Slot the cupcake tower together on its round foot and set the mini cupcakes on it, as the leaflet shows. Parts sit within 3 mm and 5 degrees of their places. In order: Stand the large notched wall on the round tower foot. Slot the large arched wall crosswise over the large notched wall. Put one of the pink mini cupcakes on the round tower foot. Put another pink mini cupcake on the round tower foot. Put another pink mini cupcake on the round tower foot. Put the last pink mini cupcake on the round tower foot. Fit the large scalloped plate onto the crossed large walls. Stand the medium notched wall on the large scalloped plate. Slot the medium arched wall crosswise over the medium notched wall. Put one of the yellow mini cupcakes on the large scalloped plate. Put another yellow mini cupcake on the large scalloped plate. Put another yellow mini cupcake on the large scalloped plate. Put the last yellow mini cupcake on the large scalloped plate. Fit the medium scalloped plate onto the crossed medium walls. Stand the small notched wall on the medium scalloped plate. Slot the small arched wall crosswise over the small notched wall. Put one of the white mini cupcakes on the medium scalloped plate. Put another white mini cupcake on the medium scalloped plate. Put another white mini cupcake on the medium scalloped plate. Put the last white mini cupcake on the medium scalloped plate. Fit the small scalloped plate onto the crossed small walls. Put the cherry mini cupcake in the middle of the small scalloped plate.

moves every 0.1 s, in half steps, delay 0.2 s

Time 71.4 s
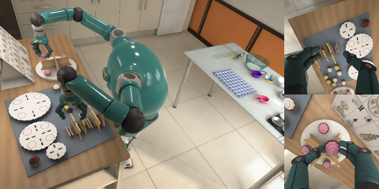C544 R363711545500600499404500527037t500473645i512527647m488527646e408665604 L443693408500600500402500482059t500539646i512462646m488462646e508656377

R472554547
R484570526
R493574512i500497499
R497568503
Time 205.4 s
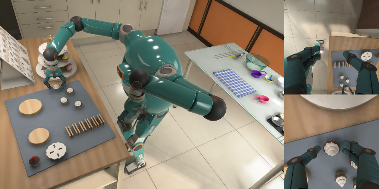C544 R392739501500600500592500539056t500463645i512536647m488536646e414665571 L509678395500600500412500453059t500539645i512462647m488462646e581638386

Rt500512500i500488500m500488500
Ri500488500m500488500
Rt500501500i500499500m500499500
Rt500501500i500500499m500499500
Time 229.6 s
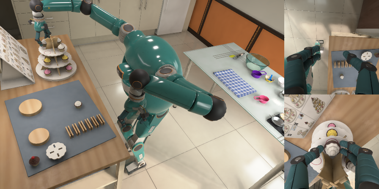C544 R362698558500600500528500596043t500470646i512530647m488530647e425647597 L509678395500600500412500453059t500539645i512462647m488462646e581638386

hold
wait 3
R500474500
R500444500
R500416500
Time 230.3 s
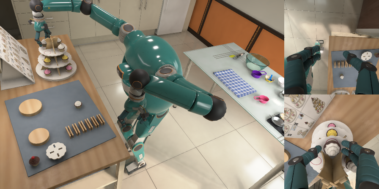C544 R362698558500600500528500596051t500465646i512533647m488533647e425647597 L509678395500600500412500453059t500539645i512462647m488462646e581638386

R503404497
R509398489
R518408478500502500500t500498500i500503500m500502500e502458473
R529444462500514500500
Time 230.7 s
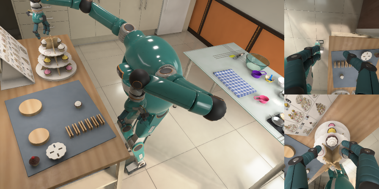C544 R362681558500600500528500596051t500465646i512533647m488534647e425642594 L509678395500600500412500453059t500539645i512462647m488462646e581638386

R541484448500528500500i500502500m500502500
R550522437501534498500
R556542429500534500500
R558552426500534500500
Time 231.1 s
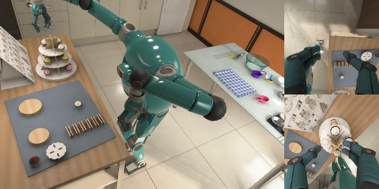C544 R368669551500600500538500592055t500463645i512536647m488535647e425637591 L509678395500600500412500453059t500539645i512462647m488462646e581638386

R558552426498534499500
R558554426498534499500
R558554426498534499500
R558554426498534499500
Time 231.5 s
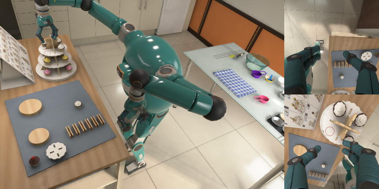C544 R378678537499600501557500582055t500463645i512536647m488535647e425639592 L509678395500600500412500453059t500539645i512462647m488462646e581638386

R558554426498534499500e486506470
R558554426498534499500e485504464
R558554426498534499500
R556554427500534500500
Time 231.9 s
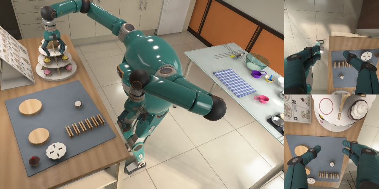C544 R392691520500600501578500563055t500463645i512536647m488535647e422641588 L509678395500600500412500453059t500539645i512462647m488462646e581638386

R556554427500534500500
R558554426497534500500
R560554428498534499500
R558554426500534500500
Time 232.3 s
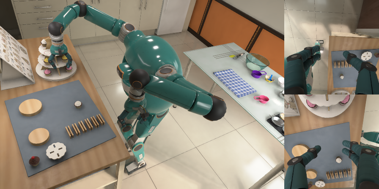C544 R405702504500600501591500541055t500463645i512536647m488535647e418644577 L509678395500600500412500453059t500539645i512462647m488462646e581638386

R558554426500532500500
R558554426497532500500e496516424
R557554428498534499500
R554552428500534500500
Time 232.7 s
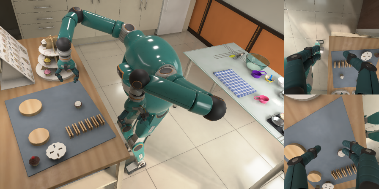C544 R418714488500600501598500518055t500463645i512536647m488535647e415648562 L509678395500600500412500453059t500539645i512462647m488462646e581638386

R552552434500532500500
R538546451499522502500
R523540472497512500500
R509522489
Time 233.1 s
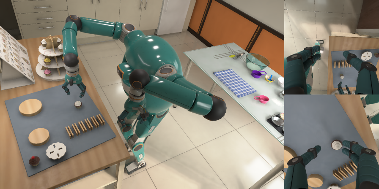C544 R428724474500600501600500496055t500463645i512536647m488535647e416653545 L509678395500600500412500453059t500539645i512462647m488462646e581638386

hold
R499500502500500500500
hold
R499504502
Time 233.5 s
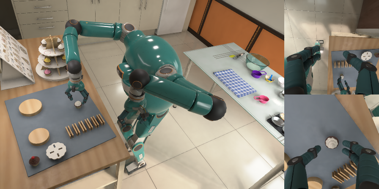C544 R433731469500600500599500488055t500463645i512536647m488535647e416656541 L509678395500600500412500453059t500539645i512462647m488462646e581638386

R500518503
R500532503
R502538501
R500534500
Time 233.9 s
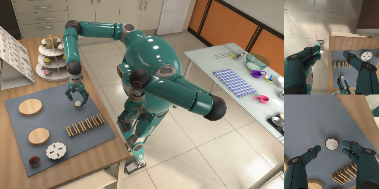C544 R433733469500600500599500488055t500463645i512536647m488535647e416657541 L509678395500600500412500453059t500539645i512462647m488462646e581638386

R500522500
hold
hold
Rt500504500i500496500m500496500
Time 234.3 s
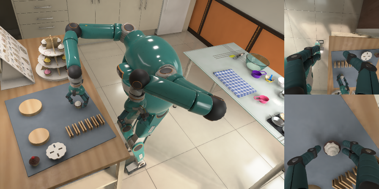C544 R433739470500600500599500488055t500463645i512536647m488535647e416661540 L509678395500600500412500453059t500539645i512462647m488462646e581638386

Rt500512500i500488500m500488500
Rt500512500i500488500m500488500
Rt500503500i500498500m500498500
Rt500502499i500500499m500498499
Rt500504499i500498499m500496499
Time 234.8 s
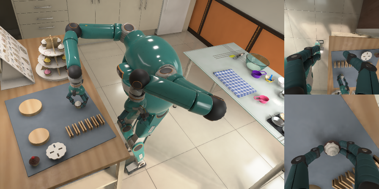C544 R433739470500600500599500488039t500471646i512527647m488528647e416661540 L509678395500600500412500453059t500539645i512462647m488462646e581638386

hold
Ri500497500
hold
hold
R499476502
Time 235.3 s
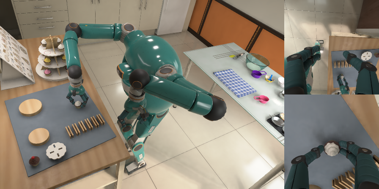C544 R433739470500600500599500488038t500472645i512527646m488528647e416661540 L509678395500600500412500453059t500539645i512462647m488462646e581638386

R496450505
R482432522500502500500
R466430542
R449438559500504500500
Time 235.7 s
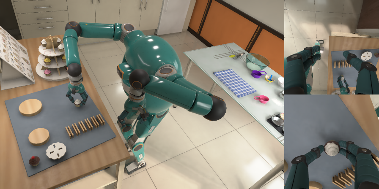C544 R432734470500600500599500488037t500473645i512526646m488527647e416658541 L509678395500600500412500453059t500539645i512462647m488462646e581638386

R440450570501504498500
R435456576501506498500e500472581
R436456574e506472578
R436456574500504500500
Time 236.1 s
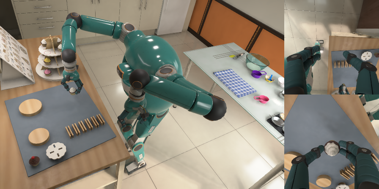C544 R422721481500600500599500485036t500473645i512526646m488527647e415651555 L509678395500600500412500453059t500539645i512462647m488462646e581638386

R436456574502506501500
R436460574502506501500
R436458574500504500500
R435456576501504498500
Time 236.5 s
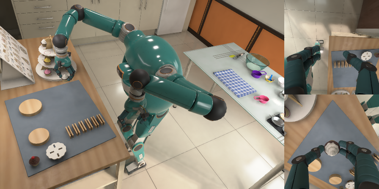C544 R408712498500600500598500482036t500473645i512526646m488527647e417646572 L509678395500600500412500453059t500539645i512462647m488462646e581638386

R436456574500506500500
R437458573502506501500
R436458574502504501500
R436456574500504500500
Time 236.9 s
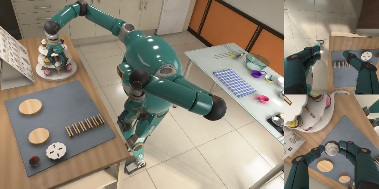C544 R394702514500600500598499478036t500473645i512526646m488526647e420644584 L509678395500600500412500453059t500539645i512462647m488462646e581638386

R436456574500506500500
R437464573502506501500e510488516
R441478568502506501500e507492511
R462504546
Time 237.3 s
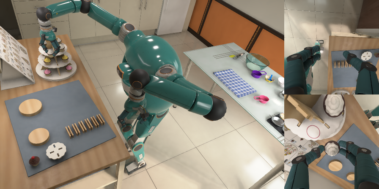C544 R381693529501600500597499474036t500473645i512526646m488526647e423642591 L509678395500600500412500453059t500539645i512462647m488462646e581638386

R481524523
R494524508
hold
hold
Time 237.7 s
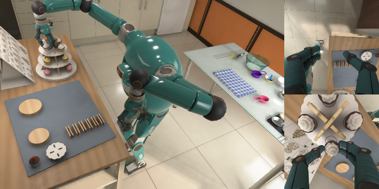C544 R372693540500600500596500472036t500473645i512526646m488526647e424642593 L509678395500600500412500453059t500539645i512462647m488462646e581638386

R500508500
R499516502
R500518503
R502514501
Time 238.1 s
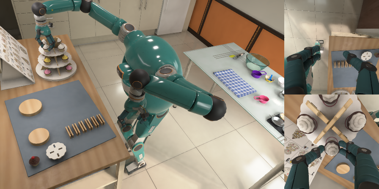C544 R372694540500600500596500472036t500473645i512526646m488526647e424643593 L509678395500600500412500453059t500539645i512462647m488462646e581638386

R500508500
hold
hold
hold
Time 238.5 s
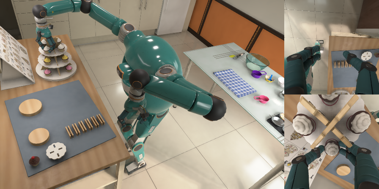C544 R372697540500600500596500472036t500473645i512526646m488526647e424644594 L509678395500600500412500453059t500539645i512462647m488462646e581638386

Rt500501500m500499500
Rt500499500i500499500m500499500
Rt500498500i500502500m500502500
Rt500497500i500503500m500503500
Rt500496500i500505500m500505500
Rt500494500i500507500m500506500
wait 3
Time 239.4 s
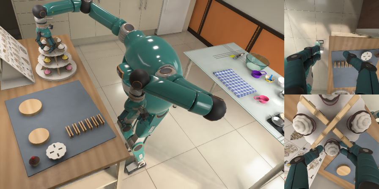C544 R372698540500600500596500472043t500469646i512529646m488530647e424644594 L509678395500600500412500453059t500539645i512462647m488462646e581638386

hold
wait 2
R500476500t500492500i500508500m500508500
R500454500t500483500i500517500m500517500
R501446498t500477500i500523500m500523500
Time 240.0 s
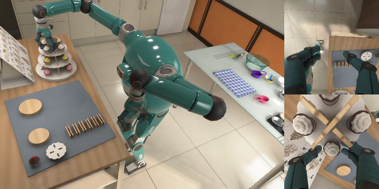C544 R372697540500600500596500472051t500465646i512533646m488534647e424644594 L509678395500600500412500453059t500539645i512462647m488462646e581638386

R501454498
R500472500
hold
hold
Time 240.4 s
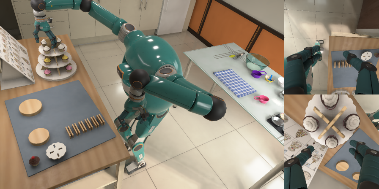C544 R372687540500600500596500472096t500443646i512556647m488556647e424641593 L509678395500600500412500453059t500539645i512462647m488462646e581638386

hold
hold
B502504506
B505511517
B509519528
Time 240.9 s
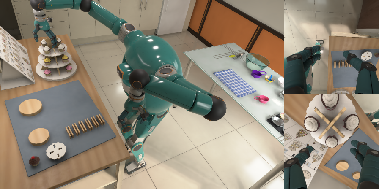C544 R372686540500600500596500472099t500441646i512558646m488558647e424640592 L509678395500600500412500453059t500539645i512462647m488462646e581638386

B512525537
B514530545
B515533550
B515534551
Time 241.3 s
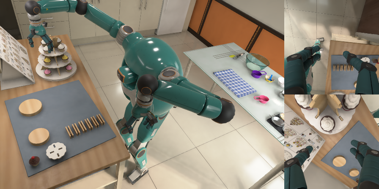C544 R370686521500600500598500479099t500441646i512558646m488558647e419640576 L518678386500600500415500447059t500539645i512462647m488462646e591638382

B515532548
B513529543
B511524536
B508517527
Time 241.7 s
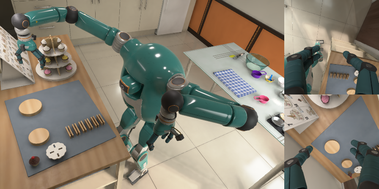C544 R372686481500600500600500494099t500441646i512558646m488558647e412640544 L538678370500600500424500435059t500539645i512462647m488462646e610638377

B504509515
hold
hold
hold
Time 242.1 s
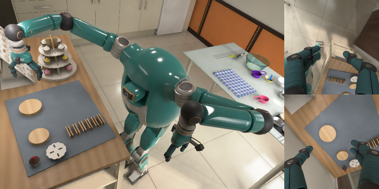C544 R376686459500600501600500502099t500441646i512558646m488558647e410640525 L551678362500600500430500429059t500539645i512462647m488462646e622638376

hold
hold
hold
hold
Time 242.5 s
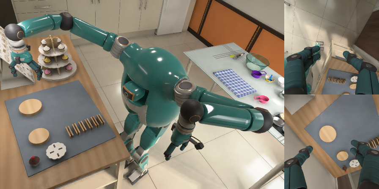C544 R376686460500600500600500502099t500441646i512558646m488558647e410640525 L551678363500600500430500429059t500539645i512462647m488462646e622638376

hold
R518510476
R536520447
R550528427500498500500
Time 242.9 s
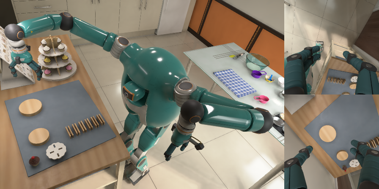C544 R376686460500600500600500502099t500441646i512558646m488558647e410640525 L551678363500600500430500429059t500539645i512462647m488462646e622638376

R555532418
R559534414500498500500
R560532415500498500500
R560532415
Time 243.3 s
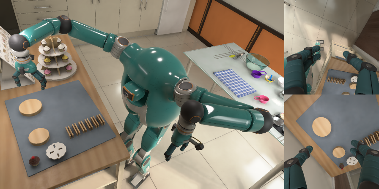C544 R385692446500600500600500503099t500441646i512558646m488558647e409642516 L551678362500600500430500429059t500539645i512462647m488462646e622638376

R559534414498498499500
R559534414e513508425
R559532414500498500500
R560532415499498502500
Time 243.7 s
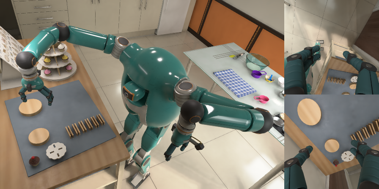C544 R398699428500600501600500504099t500441646i512558646m488558647e410645501 L551678362500600500430500429059t500539645i512462647m488462646e622638376

R560536415
R559534414498498499500
R557534415
R553544424500498500500
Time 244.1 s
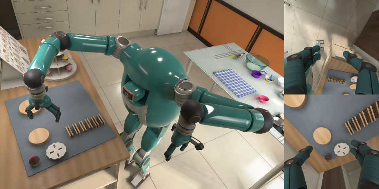C544 R411706409500600500600500505099t500441646i512558646m488558647e414648484 L551678362500600500430500429059t500539645i512462647m488462646e622638376

R545556436499498502500
R530568457
R515572479
R504566493
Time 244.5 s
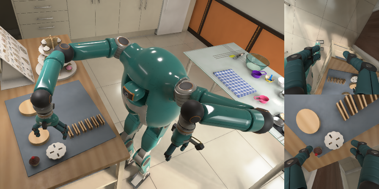C544 R422716393500600501600500507099t500441646i512558646m488558647e423654467 L551678362500600500430500429059t500539645i512462647m488462646e622638376

R500552497
R500530500
hold
hold
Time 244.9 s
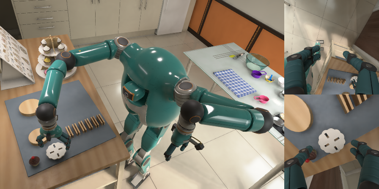C544 R424730390500600500600500507099t500441646i512558646m488558647e424661464 L551678362500600500430500429059t500539645i512462647m488462646e622638376

hold
R502516501
R502532501502498501500
R502536501
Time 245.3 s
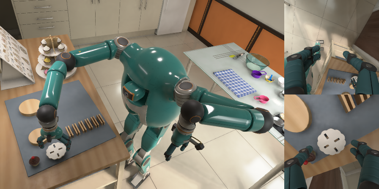C544 R424731390500600500600500507099t500441646i512558646m488558647e424662464 L551678362500600500430500429059t500539645i512462647m488462646e622638376

R500530500500500500500
R500518500
hold
hold
